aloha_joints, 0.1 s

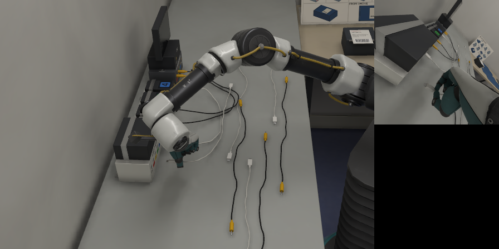R joints -34 138 62 -57 95 -47, 448 -522 915, -3 4 -100, -86 -51 1, 0, tips 16 39 108, 19 52 110, 7 45 63, -11 44 56, -22 42 51. Torso joints 193. Base. Camera 1171 141 1815, -60 -52 -62, -60 79 -8
[-0.595, 2.413, 1.074, -0.995, 1.662, -0.826, 0.00, 0.016, 0.039, 0.108, 0.019, 0.052, 0.110, 0.007, 0.045, 0.063, -0.011, 0.044, 0.056, -0.022, 0.042, 0.051, 0.193, 0.000, 0.000, 0.000]

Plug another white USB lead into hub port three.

[-0.610, 2.427, 1.063, -0.982, 1.664, -0.827, 0.01, 0.019, 0.056, 0.097, 0.023, 0.035, 0.097, 0.007, 0.045, 0.063, -0.011, 0.044, 0.056, -0.022, 0.042, 0.051, 0.193, -0.001, -0.001, 0.000]
